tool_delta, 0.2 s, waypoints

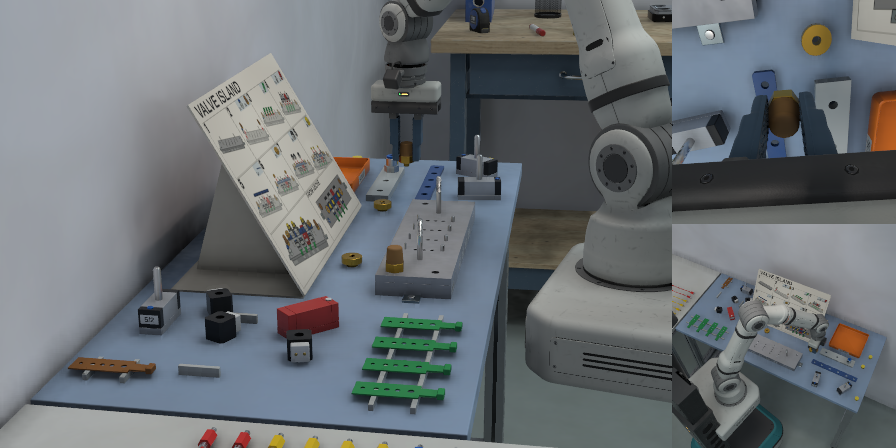R 109 473 1843, 0 100 1, -97 0 23, 23. Camera 566, -1 31 95, 100 2 0

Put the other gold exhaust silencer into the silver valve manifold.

R535481500501500460477
